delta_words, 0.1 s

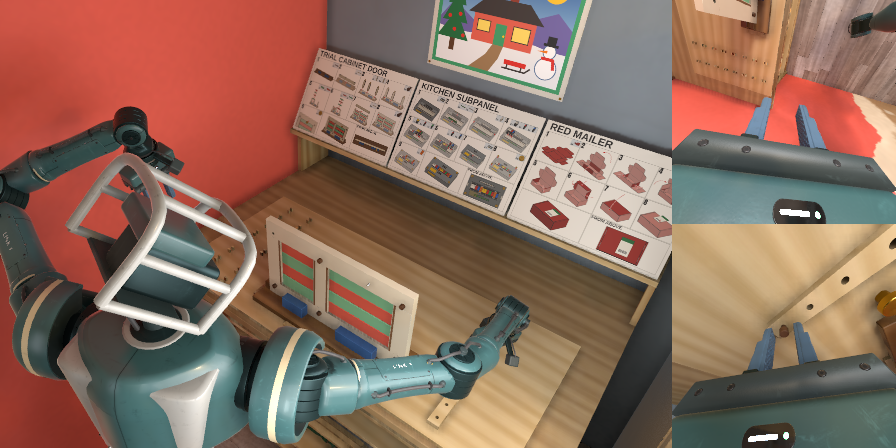R 409 1109 915, -9 97 22, -93 0 -37, 27. L -372 706 1009, 7 97 24, -63 23 -75, 36. Base. Camera 1154, 2 61 80, 100 -3 0

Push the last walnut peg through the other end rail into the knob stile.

R right 0 cw 1 close 27 L right 0 B500500500
